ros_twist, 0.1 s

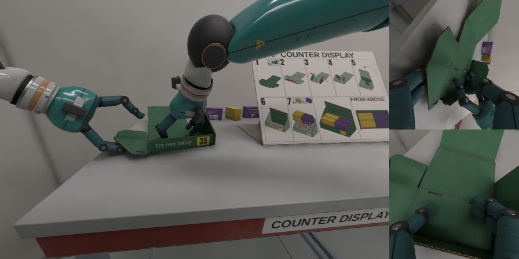R 538 100 29, 49 37 -79, 68 -73 9, 69, tips 0 -43 146, 12 43 147, -12 42 146. L 490 212 51, 64 -53 -56, 46 -32 83, 66, tips 0 42 146, 12 -41 146, -12 -42 147. Base. Head 7 19. Camera 195 11 158, 94 11 -32, 12 -99 0

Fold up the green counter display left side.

right_twist: {linear: {x: 0.000, y: 0.001, z: -0.031}, angular: {x: 0.00, y: 0.00, z: 0.00}}
right_gripper: {position: 0.068}
right_thumb: {thumb_x: 0.000, thumb_y: 0.000, thumb_z: 0.000}
right_index: {index_x: 0.000, index_y: 0.000, index_z: 0.000}
right_middle: {middle_x: 0.000, middle_y: 0.000, middle_z: 0.000}
left_twist: {linear: {x: 0.000, y: 0.000, z: 0.000}, angular: {x: 0.00, y: 0.00, z: 0.00}}
left_gripper: {position: 0.065}
left_thumb: {thumb_x: 0.000, thumb_y: 0.000, thumb_z: 0.000}
left_index: {index_x: 0.000, index_y: 0.000, index_z: 0.000}
left_middle: {middle_x: 0.000, middle_y: 0.000, middle_z: 0.000}
cmd_vel: {linear: {x: 0.000, y: 0.000}, angular: {z: 0.00}}
head: {pan: 0.00, tilt: 0.00}
